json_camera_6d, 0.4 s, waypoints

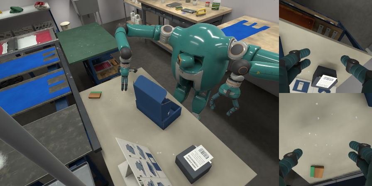R -111 -65 1083, -12 74 66, 12 68 -73, 92, tips 0 -55 145, 12 54 146, -12 54 146. L 423 86 800, -8 84 53, 76 40 -51, 60, tips 0 39 145, 12 -38 147, -12 -38 146. Base. Camera 817, -9 -72 -69
{"right": {"position": [-0.111, -0.065, 1.083], "rotation": [0.985, 0.008, 0.174, 0.123, 0.676, -0.727], "gripper": 0.092, "thumb": [0.000, -0.055, 0.145], "index": [0.012, 0.054, 0.146], "middle": [-0.012, 0.054, 0.146]}, "left": {"position": [0.423, 0.086, 0.800], "rotation": [0.644, -0.362, 0.674, 0.761, 0.399, -0.512], "gripper": 0.060, "thumb": [0.000, 0.039, 0.145], "index": [0.012, -0.038, 0.147], "middle": [-0.012, -0.038, 0.146]}, "base": [0.000, 0.000, 0.000]}

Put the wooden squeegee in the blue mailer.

{"right": {"position": [-0.261, -0.060, 1.111], "rotation": [0.991, 0.111, 0.080, -0.019, 0.688, -0.725], "gripper": 0.093, "thumb": [0.000, -0.055, 0.145], "index": [0.012, 0.055, 0.146], "middle": [-0.012, 0.054, 0.147]}, "left": {"position": [0.423, 0.086, 0.800], "rotation": [0.644, -0.362, 0.675, 0.761, 0.399, -0.512], "gripper": 0.060, "thumb": [0.000, 0.039, 0.145], "index": [0.012, -0.038, 0.147], "middle": [-0.012, -0.038, 0.146]}, "base": [0.000, 0.000, 0.000]}
